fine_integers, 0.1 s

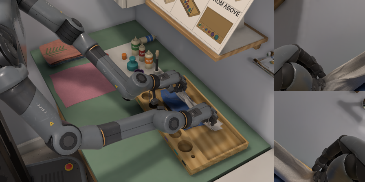R 724 -237 85, 53 11 -84, 82 17 54, 0, tips 16 45 121, 24 57 124, 6 57 124, -13 51 121. L 686 -58 89, 53 12 -84, -82 -17 -54, 0, tips 18 -48 120, 25 -61 125, 6 -57 125, -13 -52 121. Camera 261 -930 991, 19 70 -69, 96 -27 -1
72436,-23685,8474,17144,21054,6238,0,1609,4454,12061,2444,5745,12444,560,5685,12434,-1295,5123,12081,68573,-5794,8897,-20513,16697,-4801,0,1849,-4774,11986,2479,-6129,12476,560,-5731,12476,-1303,-5222,12109

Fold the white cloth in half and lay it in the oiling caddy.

71544,-23911,7685,17305,21237,5995,0,2176,7086,10637,2245,3706,11490,560,4624,11931,-1303,5117,12082,67642,-6033,8126,-20711,16817,-4711,0,2152,-7182,10609,2276,-3991,11560,560,-4526,11883,-1311,-5215,12111
